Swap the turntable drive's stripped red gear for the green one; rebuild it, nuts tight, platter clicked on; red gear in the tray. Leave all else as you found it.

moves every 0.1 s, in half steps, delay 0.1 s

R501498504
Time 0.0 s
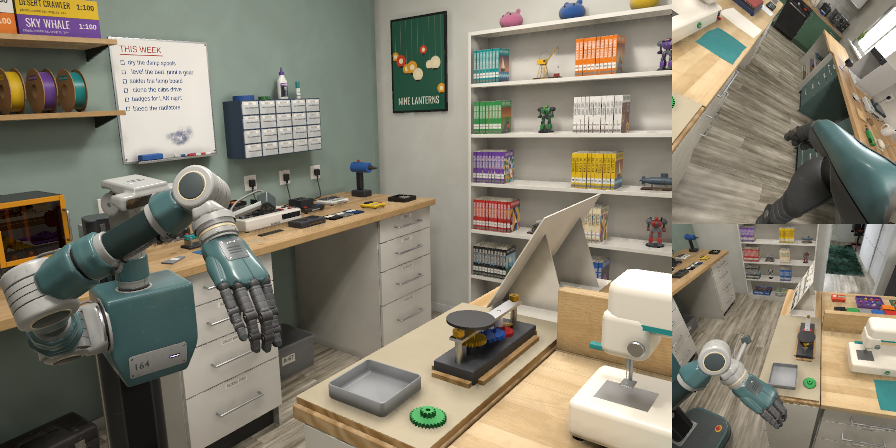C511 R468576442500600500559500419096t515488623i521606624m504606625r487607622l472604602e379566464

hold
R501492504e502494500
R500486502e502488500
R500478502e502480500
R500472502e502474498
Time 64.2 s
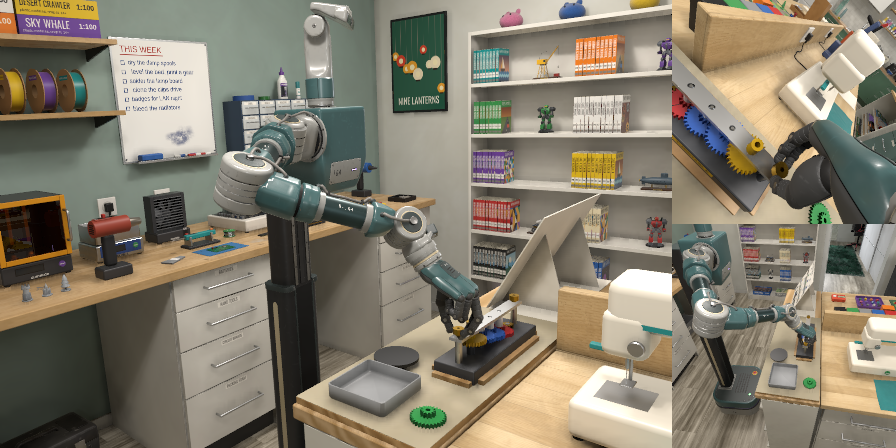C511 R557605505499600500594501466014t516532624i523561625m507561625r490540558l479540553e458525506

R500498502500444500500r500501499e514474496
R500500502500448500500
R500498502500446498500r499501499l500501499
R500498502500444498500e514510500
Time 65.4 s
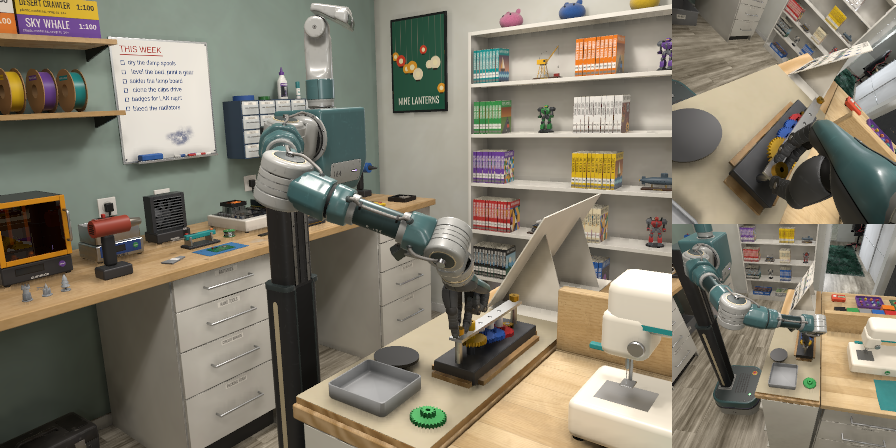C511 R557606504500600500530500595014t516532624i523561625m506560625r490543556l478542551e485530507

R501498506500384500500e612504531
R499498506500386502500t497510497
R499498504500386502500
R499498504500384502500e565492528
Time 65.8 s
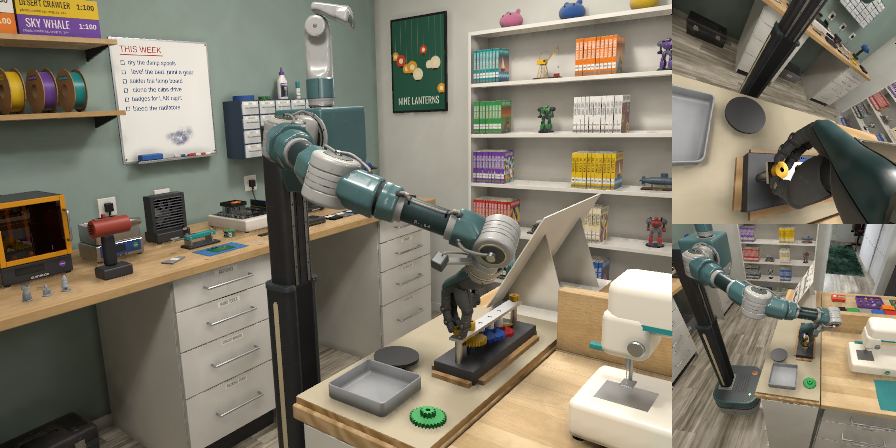C511 R557606504501600500449500586014t515532624i523561625m506561625r490543556l478542551e504531513

R499498506498396502500
R499498506498426502500
R499496504498456502500
R499494504498480502500
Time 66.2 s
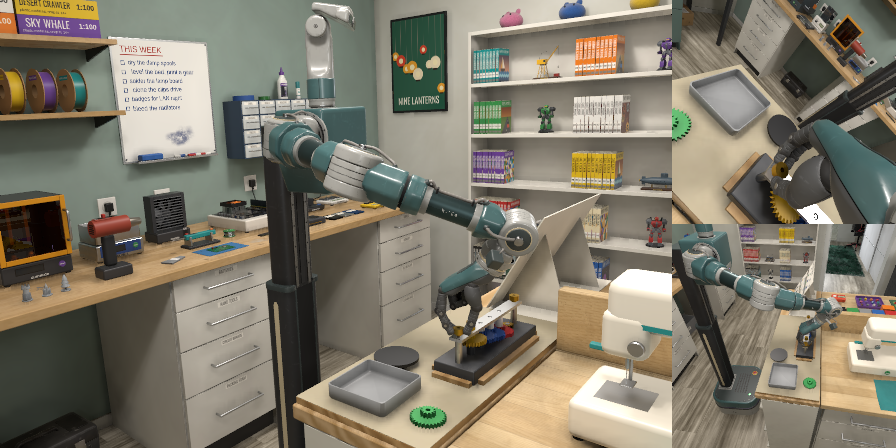C511 R557605504501600501408500539015t514532624i523561625m506561625r490543556l478542551e509528515

R499490506t499509497i500497498
R499488506t499507498i500497499m500495498e502492502
R498486502i500499499e504490501
R498486502t501507498i500499500
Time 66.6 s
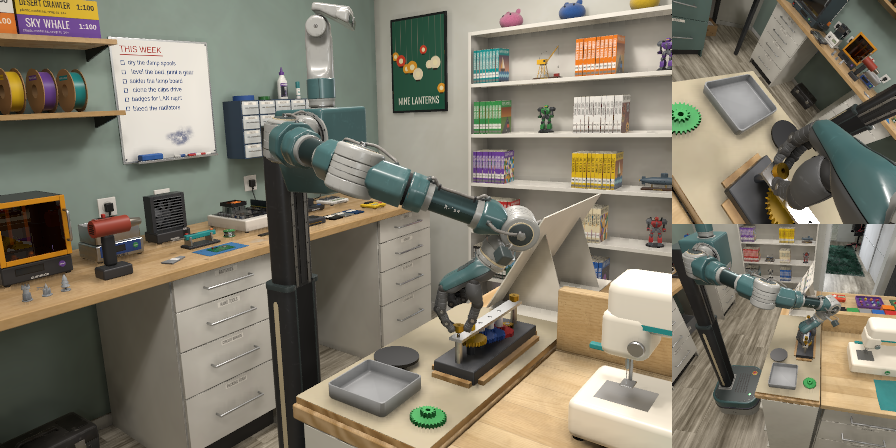C511 R558604505500600500406500534015t513531624i523560625m506561626r490543556l478542551e509526515

R498486502
R498484502
R499486504
R501492504
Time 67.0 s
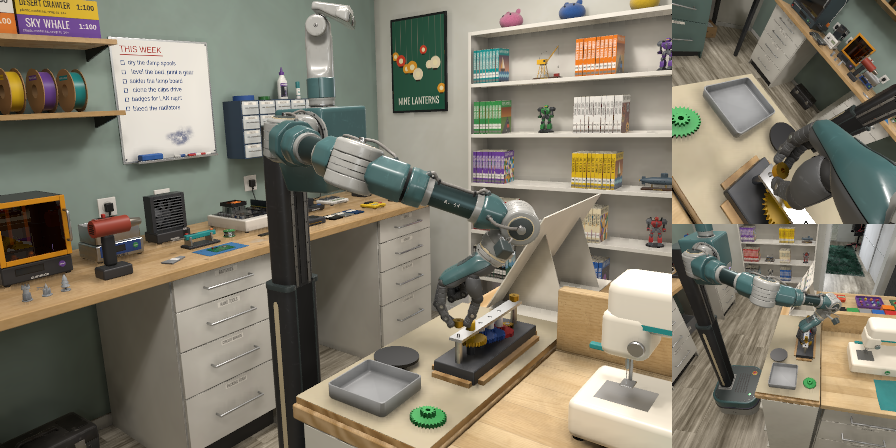C511 R557601504500600500406500534015t514531624i524561625m506562626r490543556l478542551e509525514

hold
hold
hold
hold
R499494518
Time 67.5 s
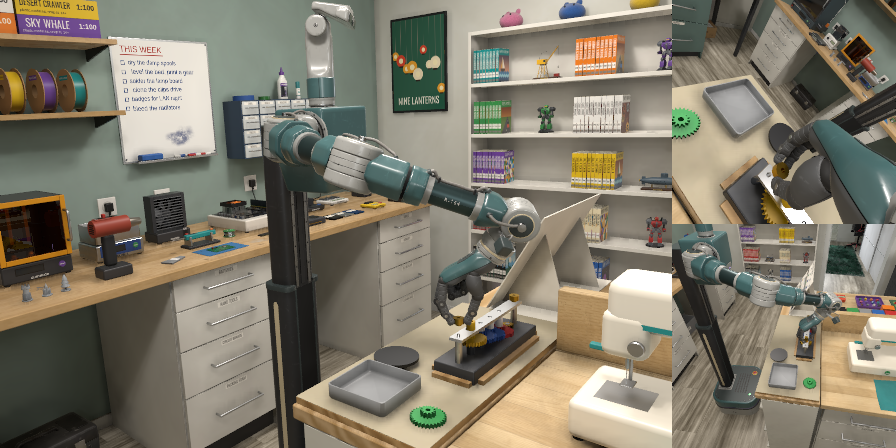C511 R558600504500600500406500534015t514531624i524561625m506562626r490543556l478542551e509525515

R499488535500506500500
R499488547500536500500
R500490553500568500500e476506490
R500496549500590500500t501507498i499497499m500494497e461508484
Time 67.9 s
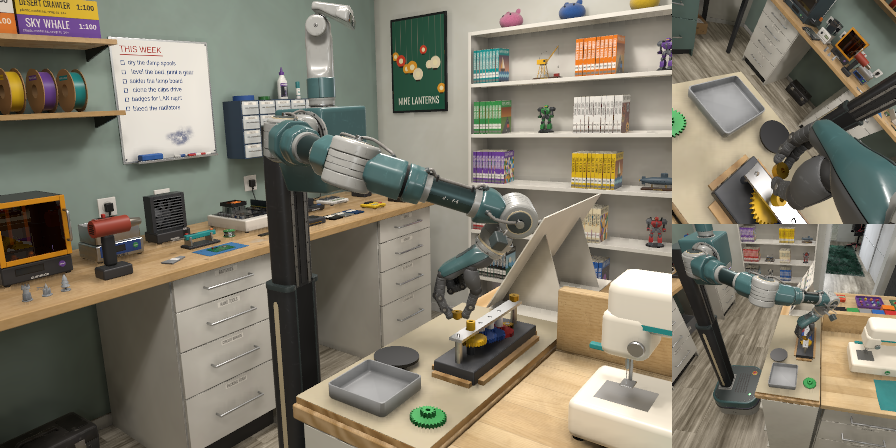C511 R558599512500600500413500550015t514531624i524561625m506562626r490543556l478542551e505525513

R498498541500600500500t502509498m500493497e446510478
R498504537500602500500t502510498i499496499e432512476
R499508535500604500500t501511497m500493497e419510476
R501512532500604500500e414506479
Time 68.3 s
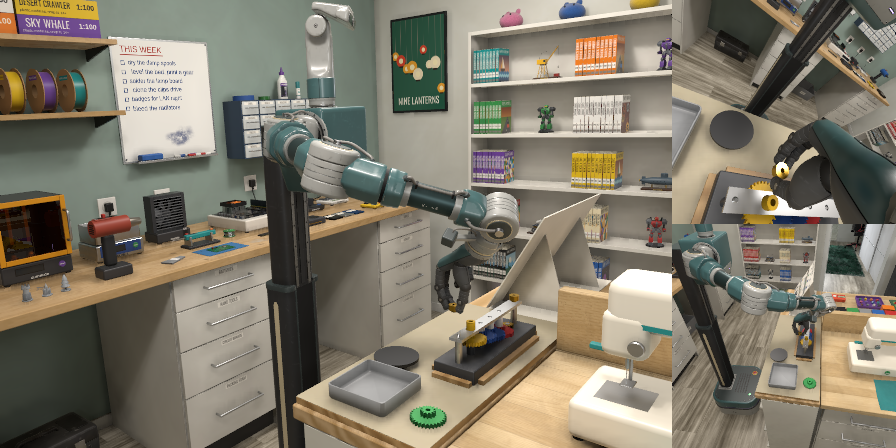C511 R558599520500600500467500595015t515531624i523561625m506561625r490543556l478542551e492526508

R499516531500604500500e412508483
R498520529500604500500e407500488
R500522526500602500500e418496493
R500520524500594498500e433494496
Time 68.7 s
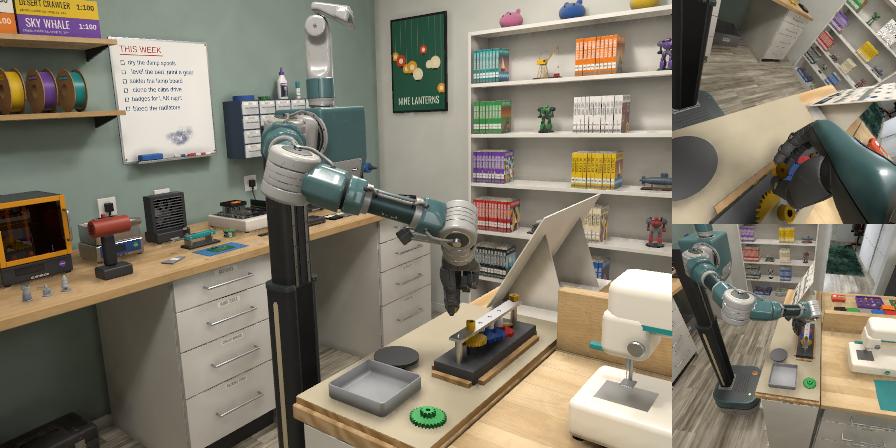C511 R558603525499600500542501591014t515532624i523561625m506561625r490543556l478542551e474526505

R499518522498586498500e451482498
R499516520498576500500e467470497
R501512518500562498500e488472498
R500510516500552498500e492484499
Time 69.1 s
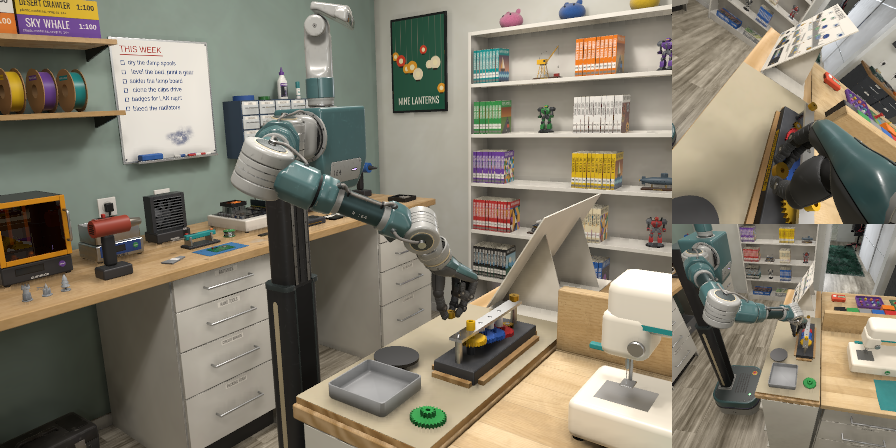C511 R558607529499600500586501552014t515532624i523561625m506561625r490543556l478542551e467521505

R499508516500548500500e490506502
R497510517500548500500e476532504
R499512518500554500500e473558508
R500512516498560500500e476576514
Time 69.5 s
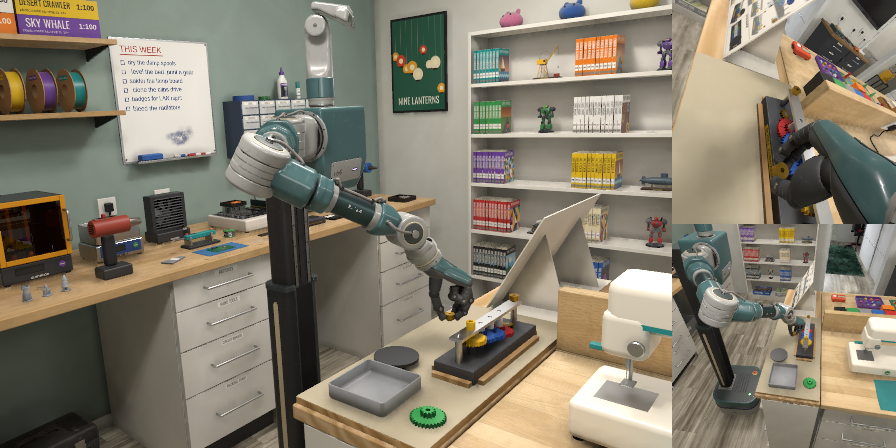C511 R558609532500600500598500519014t515532624i523561625m506561625r490543556l478542551e463527505

R500512516498564500500
R501516520498576500500
R504520526498588498500
R504530538498582498500
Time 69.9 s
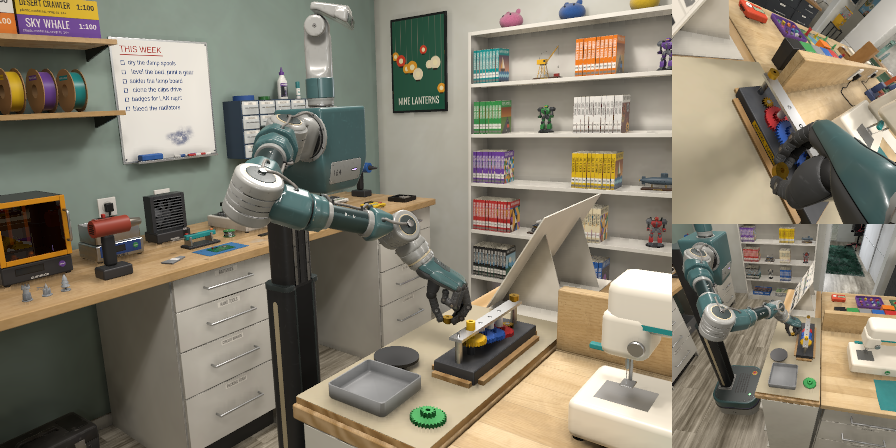C511 R558612536499600501595501468014t515532624i523561625m506561625r490543556l478542551e465542509

R502542550498562500500
R500550549498536500500e548556525
R500548538498514500500
R499538522
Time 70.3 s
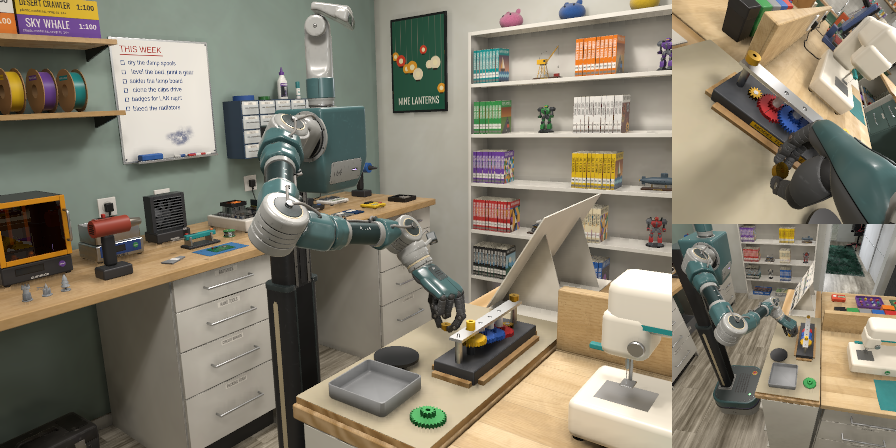C511 R559621545500600500575500434014t515532624i523561625m506561625r490543556l478542551e474554514

R500528510t499509498
R498516502t500504499i500498500m500497499
R498506502t500499500i500501500m500501500
hold
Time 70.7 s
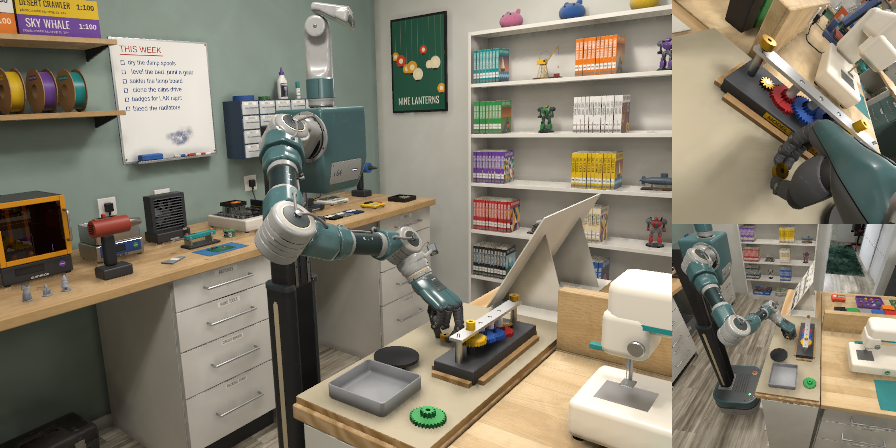C511 R558626546500600500575500434015t515531624i523561625m506561625r490543556l478542551e475556515

R501500504t500499500i500502500m500502500
Rt500498500i500503500m500502500
Rt500496500i500504500m500504500
Rt500494500i500507500m500507500r500498504l500498503
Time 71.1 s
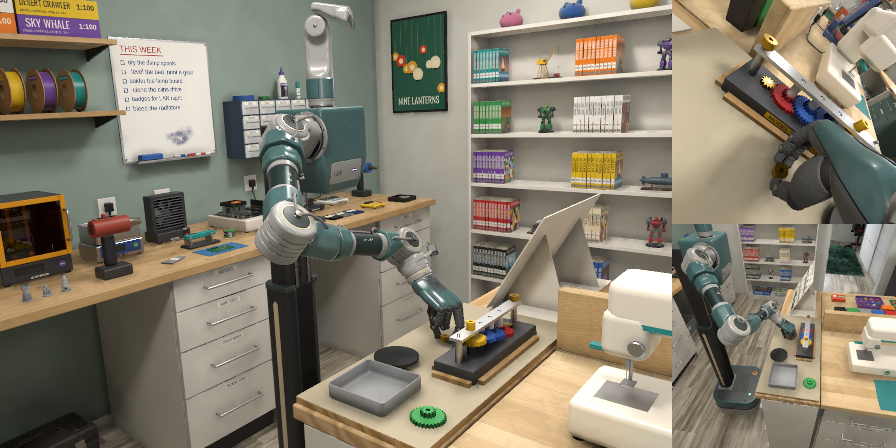C511 R559627546500600500575500434020t515529624i523563625m506564625r490543556l478542551e475556515

Rr500499504l500499503
Rr500498507l501498506
Ri500502500r500500504l501499503
Rr500500503l500500502
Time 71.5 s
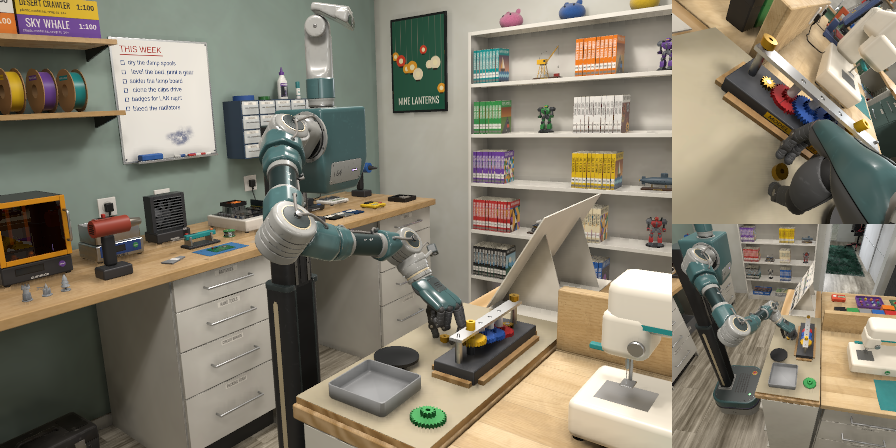C511 R559627546500600500575500434032t515524624i523570625m506570625r490541562l478540555e475556515

Rr500500502l500500502
Rr500500502
Rr500500502
Rr500500502l500500501
Rr500499501l500500501
Rr500499501
hold
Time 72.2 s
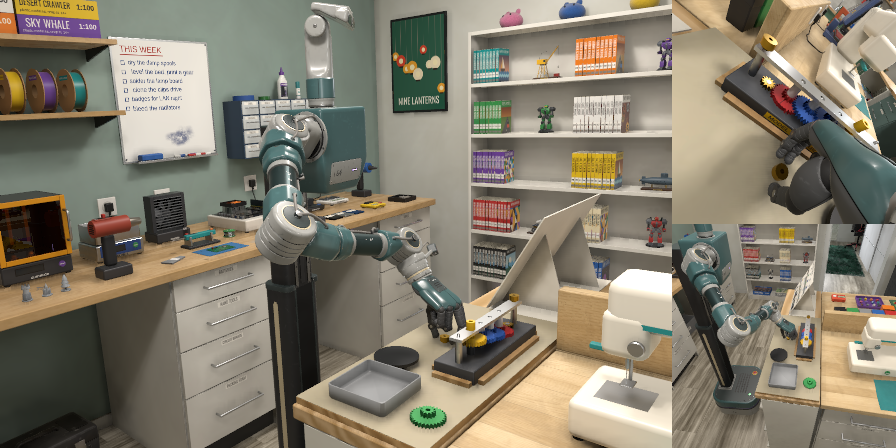C511 R559627546500600500575500434032t515523624i523571625m506570625r490540566l479539559e475556515

Rl501499501
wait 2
R502482502
R507464503500504500500
R525444506500516500500
R550430510500532500500e566498508
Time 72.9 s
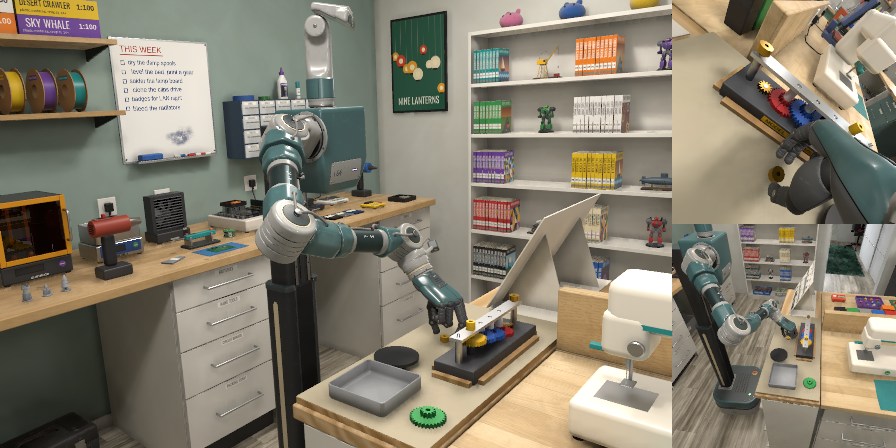C511 R560622546500600500573500432032t515523624i523571625m506570625r490540566l479539560e477555515

R571424511498554500500e603506524
R581428512498572500500e626514543
R585434515498582500500e635516562
R590442516498584500500e637506574
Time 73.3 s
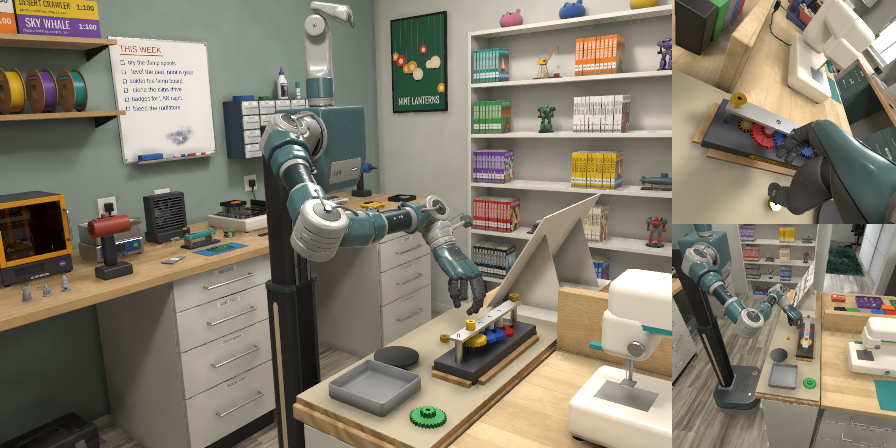C511 R575606548501600500538500408032t515523624i523571625m506570625r490540566l479539560e502558523

R592462518500576502500e632474570
R590482516500564502500e621446562
R571492511498540500500e586446545
R546496507498518498500e551460526
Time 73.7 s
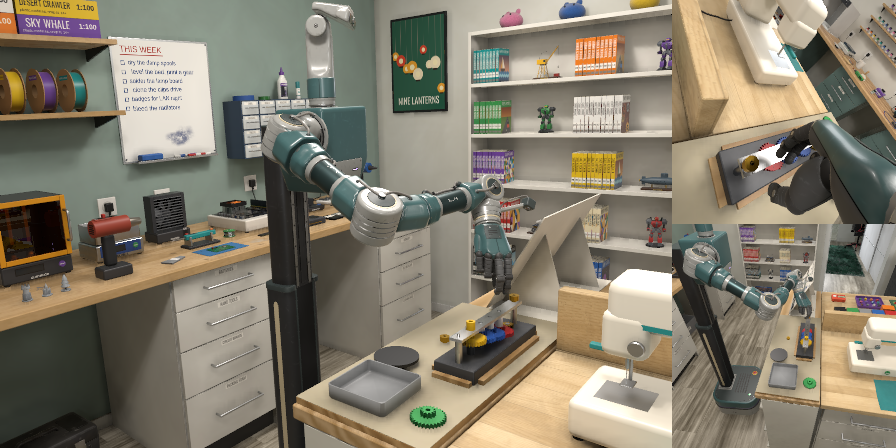C511 R594600551499600501487501401032t515523624i523571625m506570625r490540566l479539560e527550536

R519498503e522478511
hold
hold
hold
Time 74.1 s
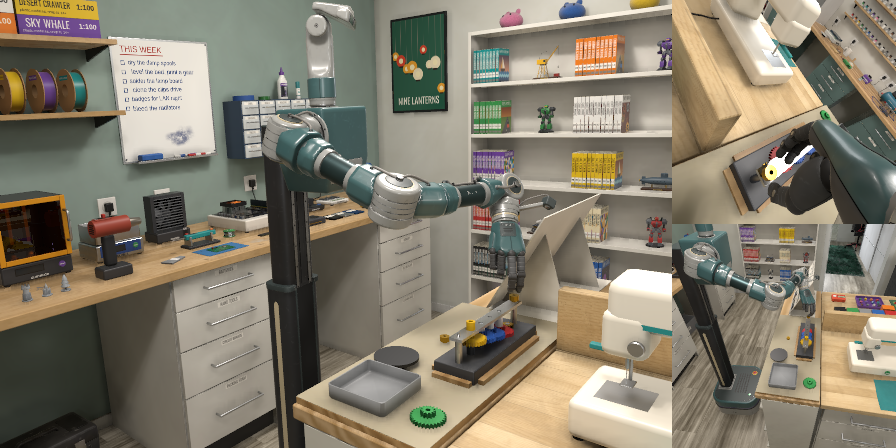C511 R598599551500600500483500401032t515523624i523571625m506570625r490540566l479539560e529547538

R504516501e505498503
R506530501t500503500i500498500m500497500e509492505
R504532501t500508500i500492500m500491500e507496505
R501524504t500511500i500488500m500489500
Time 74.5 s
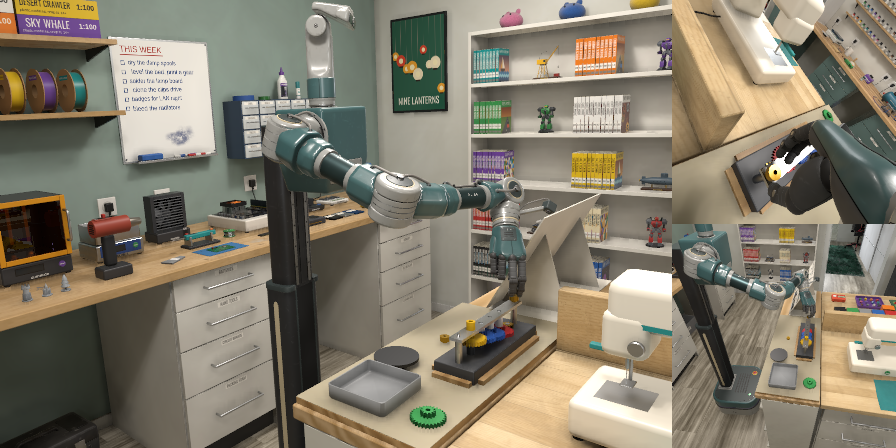C511 R599604551500600500483500401030t515525624i523569625m506569625r490540566l479539560e530546538

R499514504t501504499i500498499m500498499
R498504502t501511496i499496498m500495497r500500498l500501498
Rt502520492i499493497m500491495r500500497l500500497
R498500502500498500500t502524491i499489497m499487495l501500497
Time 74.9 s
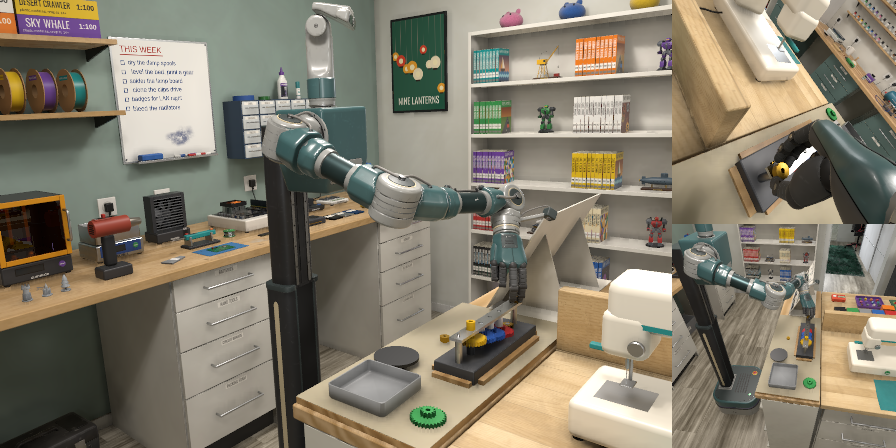C511 R599606551500600500484500401015t515533623i523562624m506563625r490540565l479539559e530547538

R498500502500484500500t502519493i499492498m499489496r500500497l501500497
R498500502500470500500t501515496i499495499m499491497r500500497
R498500500500468500500r500500497l500500498
R498500500500470500500i499494498r500500497l500500498
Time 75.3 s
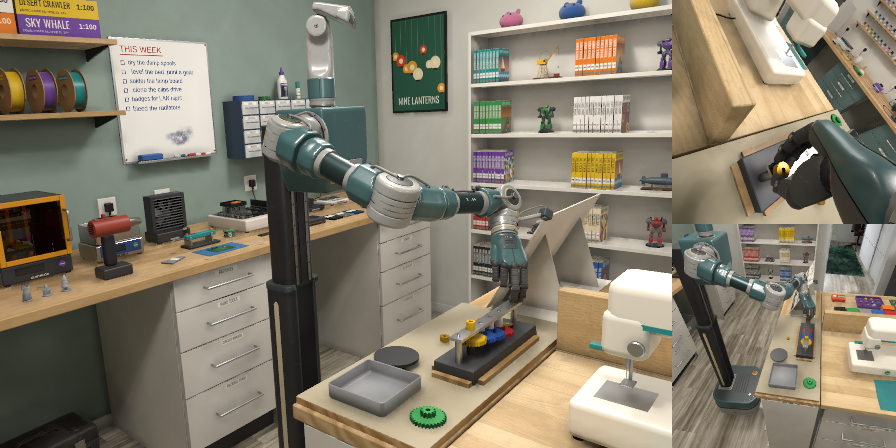C511 R599606551500600500498500400013t517534623i523561625m505562625r490540561l479539555e528546535

R500500502500468500500t499518493i499493497m500491496l500500498
R500500502500468500500t499520492i499492497m500490496r500501497l500501498
R498500500500478500500t499523490i499491496m500489495l500501498
hold
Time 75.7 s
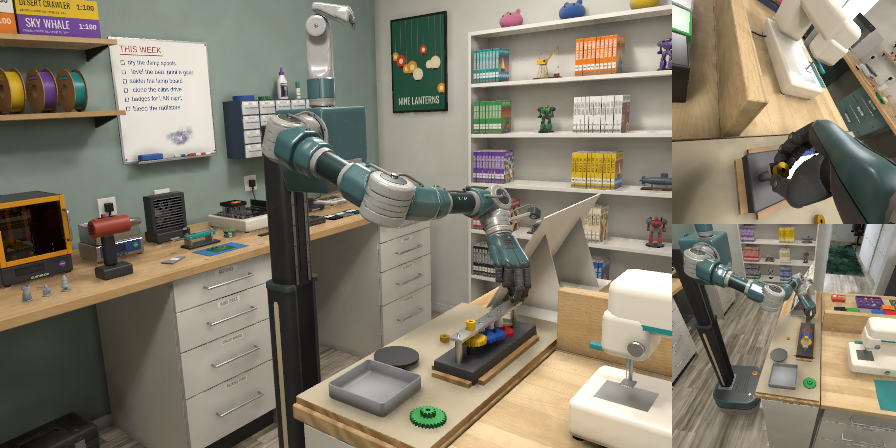C511 R599606551500600500520500402012t517534624i523560624m505562625r490540558l479540553e525545531

R500500500r499501499l500501499
Rt499522491
hold
Rr500501499l500501499e496512503
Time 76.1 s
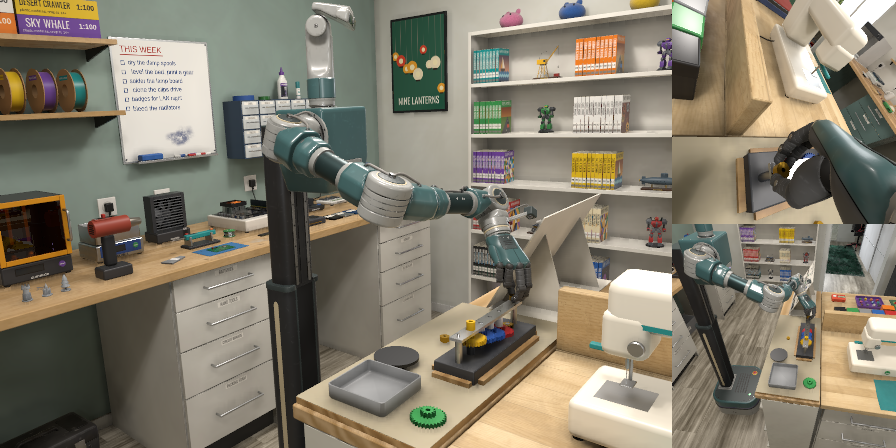C511 R599606551500600500522500402012t517534623i523560624m505562624r490541557l478541551e524545531

Re491530507
Re488540512
Re490536512
hold
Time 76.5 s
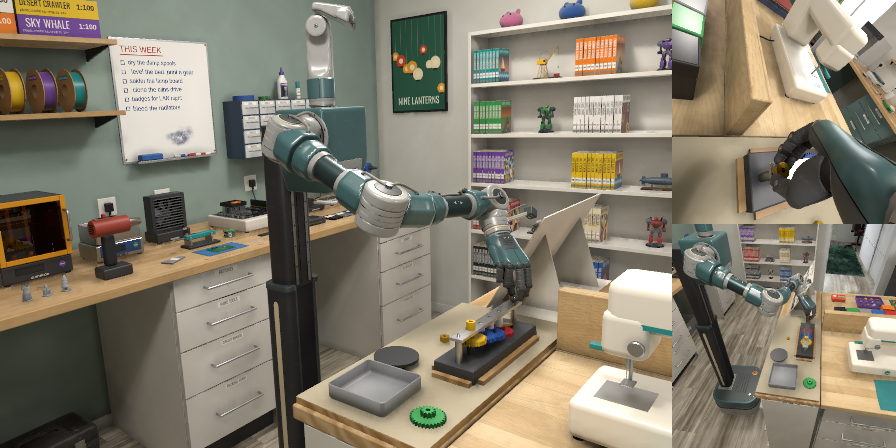C511 R599606551500600500522501402012t516534623i524560624m505562624r490542556l478542551e522552533

Rt498522491r500501500
hold
hold
R498500500500486498500
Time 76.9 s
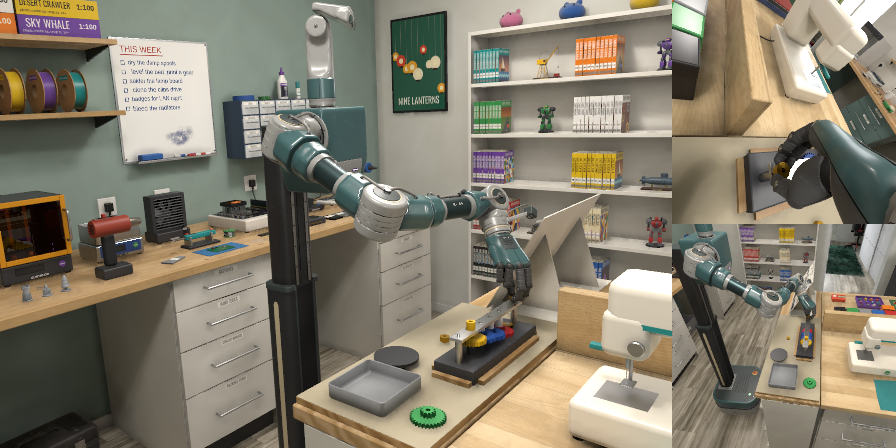C511 R599606551500600500522500402012t516534623i523560624m505562624r490543556l478542551e522552533

R498500500500466498500t498520492i498493498m501490496
R500500500500434500500t498518493m501491496
R500500498500406500500t497518493e442470442
R500500498500392500500i499494498m499492497
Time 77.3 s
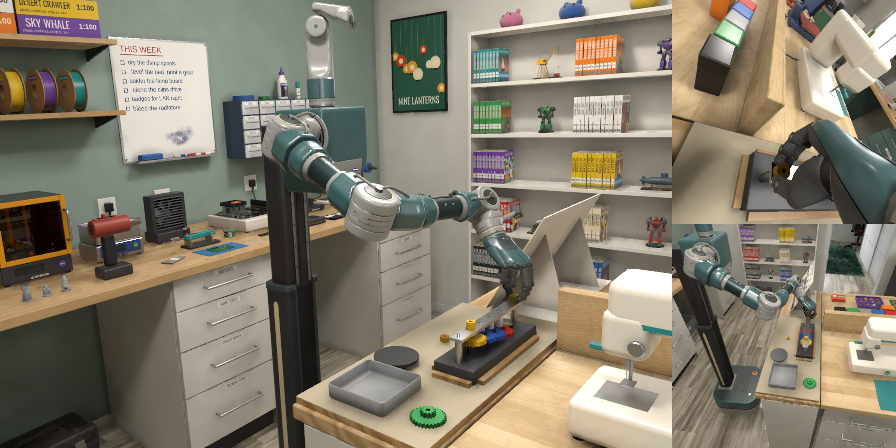C511 R599606552500600500562500422013t514533623i522559624m507562624r490543556l478542551e514549525

R500500498500390500500t499518493i500495498e437462445
R500500498502390500500t499518494
R500500498502394500500e466444463
R502500498502410498500e486438474
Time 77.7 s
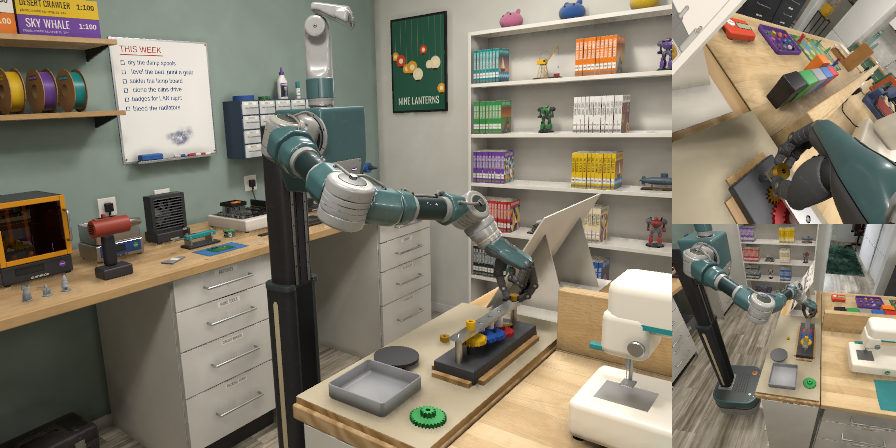C511 R598606552499600500600501490013t514533623i523559623m506562624r490543556l478542551e503539515

R504500497502428498500i499496499
R504500497502438500500m500493498
R504500497502440500500
R504500499500438498500
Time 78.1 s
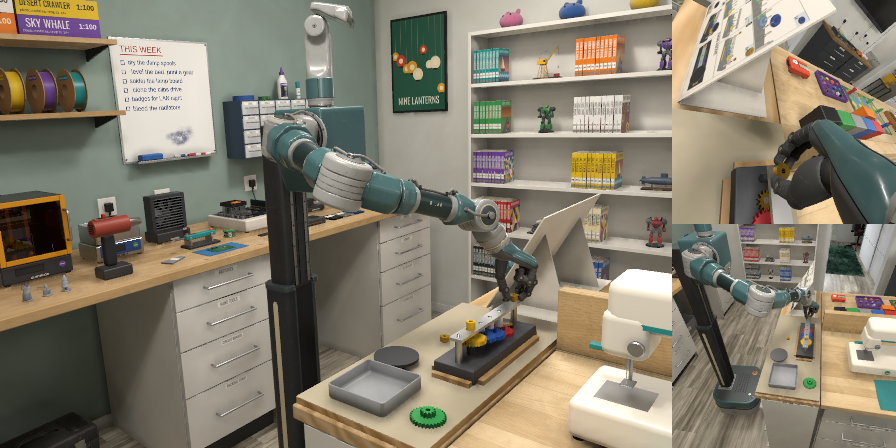C511 R598606551499600500592501538013t515533624i523559624m506562625r490543556l478542551e504532514

R506500499500438498500
R506500501502438500500e511552521
R506498501502426500500e526570534
R506500501502412500500
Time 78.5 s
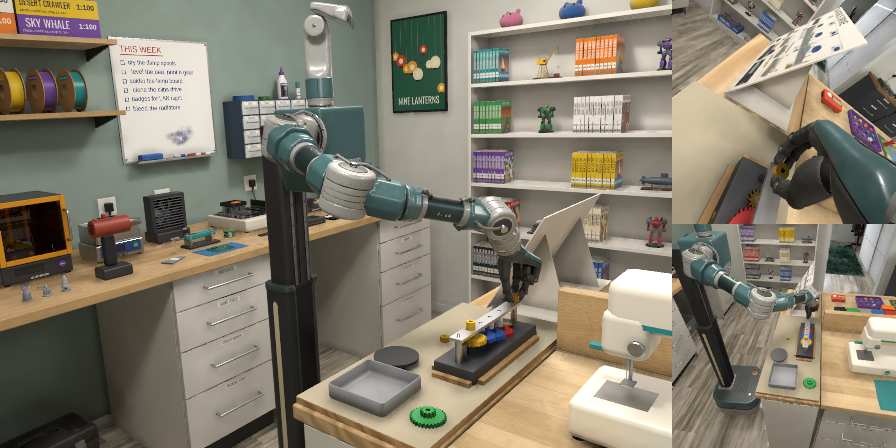C511 R598606551499600499564501577013t516533624i523560624m506562625r490543556l478542551e507541518

R507500503502400500500
R507498503502392500500
R507498505502388500500t496517494i499494498
R505498507502388500500
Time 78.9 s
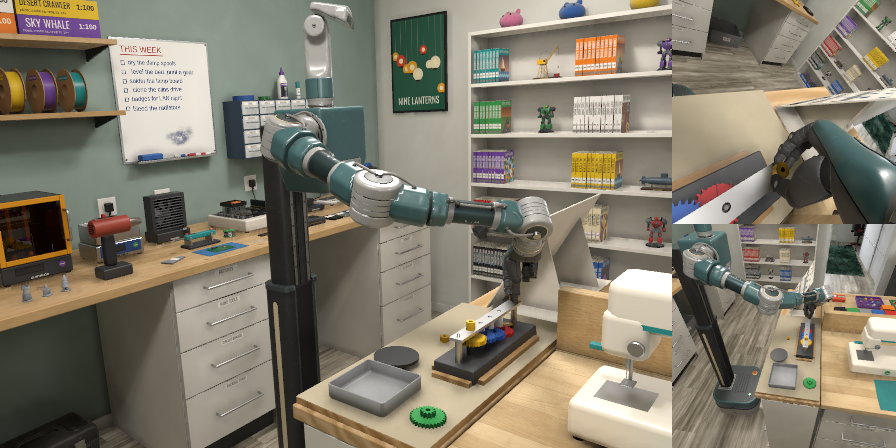C511 R598606550500600499493501600013t516534623i524561624m506562625r490543556l478542551e526543531

R505498507502396500500
R505498507500410500500
R504498510500420500500t496514494i498492497m500491496
R502496510500442498500e557486606
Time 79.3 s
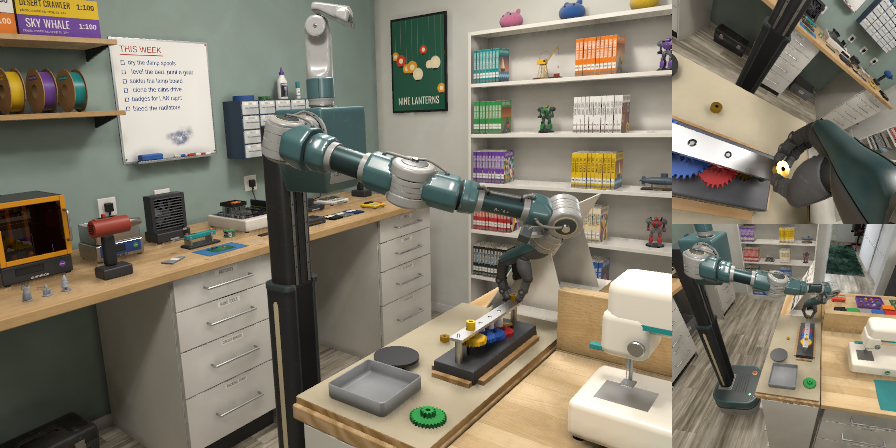C511 R599606550500600500431500573013t515535623i524562624m506564626r490543556l478542551e544538555

R500496512500472500500e521492553
hold
hold
hold
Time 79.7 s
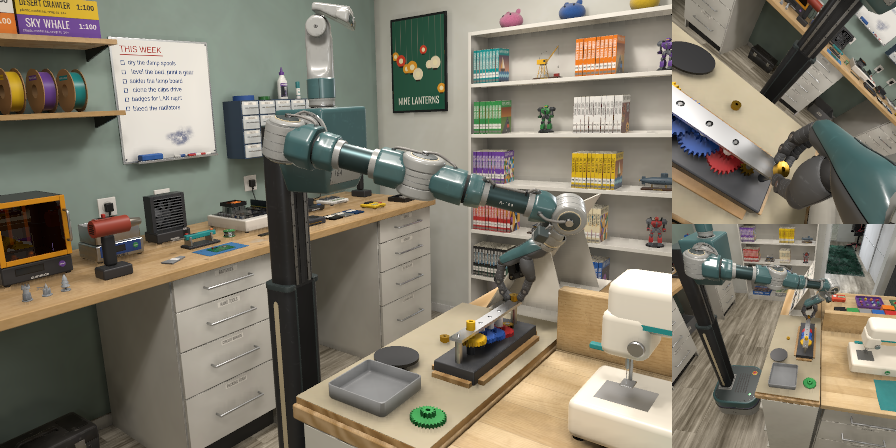C511 R599606550500600500423500564013t515535623i523561624m506563625r490543556l478542551e547537562

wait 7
Rt496513496i499491497
hold
R500498512
hold
